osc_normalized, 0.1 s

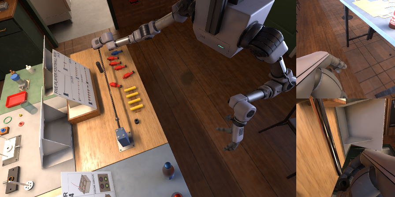R 458 -854 964, -19 -68 -71, 95 -32 5, 23, tips 15 27 125, 22 65 126, 5 66 125, -12 43 56, -28 40 51. L 301 345 915, 29 -42 -86, -35 -88 31, 96, tips 15 12 123, 26 -105 124, 5 -106 125, -16 -106 122, -40 -102 103. Base. Camera 762 432 1873, -27 -50 -82, -79 61 -11

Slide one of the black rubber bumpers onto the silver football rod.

[0.002, 0.004, 0.000, 0.000, 0.000, 0.000, 0.84, 0.000, 0.000, 0.000, 0.000, 0.000, 0.000, 0.000, 0.000, 0.000, 0.000, 0.000, 0.000, 0.000, 0.000, 0.000, 0.000, 0.000, 0.000, 0.000, 0.000, 0.000, -1.00, 0.000, 0.000, 0.000, 0.000, 0.000, 0.000, 0.000, 0.000, 0.000, 0.000, 0.000, 0.000, 0.000, 0.000, 0.000, 0.000, 0.000, 0.000]
